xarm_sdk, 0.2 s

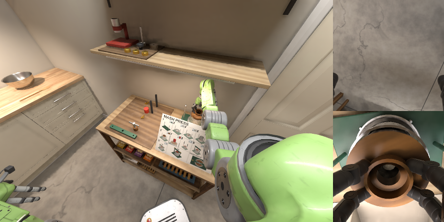R 598 -499 1018, 0 1 -100, -77 -64 -1, 40, tips 19 -28 146, 18 28 146, -18 28 146, -18 -28 146. L 421 539 1077, 27 6 -96, -49 -85 -19, 126, tips 18 74 147, 18 -74 147, -18 -74 147, -18 74 147. Base. Head -21 46. Camera 110 -29 1679, 65 -25 -72, -36 -93 0
right.set_servo_cartesian([597.8, -499.2, 1018.0, -179.5, 0.5, -50.1])
right.set_gripper_position(267)
right.move_thumb(18.7, -27.7, 145.5)
right.move_index(18.4, 27.9, 145.5)
right.move_middle(-18.4, 28.3, 145.5)
right.move_ring(-18.4, -28.4, 145.6)
left.set_servo_cartesian([421.2, 538.7, 1076.5, -168.7, -11.4, -32.0])
left.set_gripper_position(850)
left.move_thumb(18.4, 74.0, 146.6)
left.move_index(18.4, -74.1, 146.5)
left.move_middle(-18.4, -74.1, 146.5)
left.move_ring(-18.4, 74.1, 146.5)
base.move(0.0, 0.0, 0.0)
head.move(-21.0, 46.0)

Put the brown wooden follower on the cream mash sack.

right.set_servo_cartesian([598.3, -499.4, 1011.8, -179.5, 0.5, -50.1])
right.set_gripper_position(163)
right.move_thumb(17.7, -3.7, 136.5)
right.move_index(20.4, -6.0, 131.5)
right.move_middle(-16.4, -6.2, 131.5)
right.move_ring(-16.4, 6.6, 130.6)
left.set_servo_cartesian([421.1, 538.9, 1076.4, -168.8, -11.4, -32.0])
base.move(0.1, 0.1, 0.0)
